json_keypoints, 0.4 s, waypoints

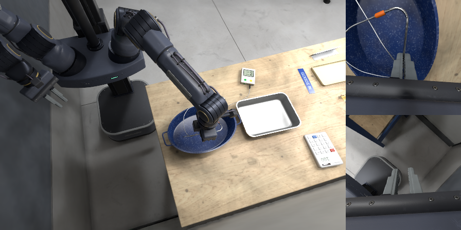R 364 -127 172, 25 24 -94, 71 -71 0, 18. L 612 376 96, 0 0 -100, 99 -11 0, 2. Camera 819 210 819, -40 9 -91, 27 96 -2
{"right": {"points": [334.2, -156.0, 284.5, 350.2, -113.1, 171.9, 377.2, -140.1, 171.9]}, "left": {"points": [612.6, 376.4, 216.1, 623.6, 374.9, 96.0, 601.3, 377.4, 96.1]}}

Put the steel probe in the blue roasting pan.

{"right": {"points": [334.1, -155.2, 284.5, 350.1, -112.4, 172.0, 377.2, -139.4, 172.0]}, "left": {"points": [610.6, 381.3, 209.6, 620.6, 380.3, 89.6, 600.7, 382.6, 89.6]}}
